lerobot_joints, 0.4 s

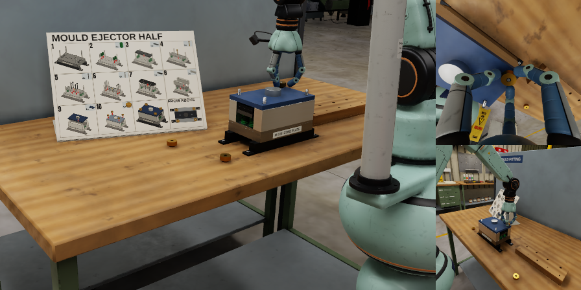R joints 10 19 109 1 49 73, 449 -76 1046, -1 0 -100, 12 -99 0, 30, tips 0 -23 145, 23 5 144, -17 14 144. Torso joints 318. Base. Camera -540 973 1380, 72 -60 -35, -63 -78 4
{"j1.pos": 9.7, "j2.pos": 18.5, "j3.pos": 108.6, "j4.pos": 1.1, "j5.pos": 49.1, "j6.pos": 72.8, "grip.pos": 21, "thumb_x.pos": 0.0, "thumb_y.pos": -23.2, "thumb_z.pos": 144.5, "index_x.pos": 23.1, "index_y.pos": 5.5, "index_z.pos": 144.4, "middle_x.pos": -17.4, "middle_y.pos": 14.0, "middle_z.pos": 144.1, "t1.pos": 318.2, "forward.pos": 0.0, "left.pos": 0.0, "turn_left.pos": 0.0}

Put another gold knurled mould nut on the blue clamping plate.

{"j1.pos": 9.8, "j2.pos": 17.3, "j3.pos": 107.9, "j4.pos": 1.0, "j5.pos": 51.0, "j6.pos": 72.8, "grip.pos": 29, "thumb_x.pos": 0.0, "thumb_y.pos": -28.3, "thumb_z.pos": 146.3, "index_x.pos": 25.4, "index_y.pos": 14.8, "index_z.pos": 146.1, "middle_x.pos": -24.4, "middle_y.pos": 15.0, "middle_z.pos": 146.1, "t1.pos": 318.2, "forward.pos": 0.1, "left.pos": 0.1, "turn_left.pos": 0.0}
